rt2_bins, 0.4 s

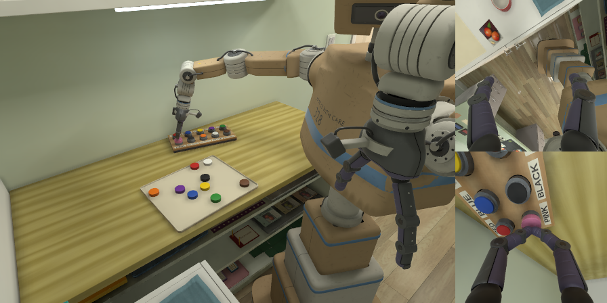R 513 -557 64, 26 -5 -97, 18 98 0, 0, tips 0 -5 146, 0 7 147. L 225 341 370, 0 0 -100, 0 -100 0, 126, tips 0 75 146, 0 -74 147. Base. Camera 465 595 661, -13 -84 -52, -98 17 -3

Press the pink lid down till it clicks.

0 127 129 118 128 128 128 254 128 132 126 128 122 124 127 129 128 128 128 128 0 128 128 128 128 128 128 128 128 128
